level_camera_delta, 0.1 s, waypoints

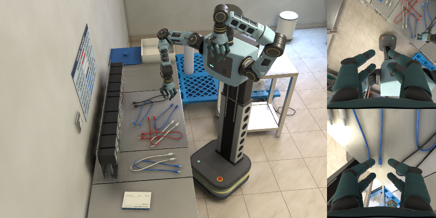R -37 1351 1644, 1 100 0, -82 0 57, 26, tips 19 -21 131, 19 21 131, -19 21 131, -19 -21 131. L 227 825 1308, 0 100 0, -64 0 77, 26, tips 19 21 131, 19 -21 131, -19 -21 131, -19 21 131. Base. Camera 2325, -4 67 75, 100 6 0

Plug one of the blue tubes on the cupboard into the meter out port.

R502538500500500500501i500501499m500501499r500499499 L500500500t500500501i500500500m500500500r500500500 B500500500
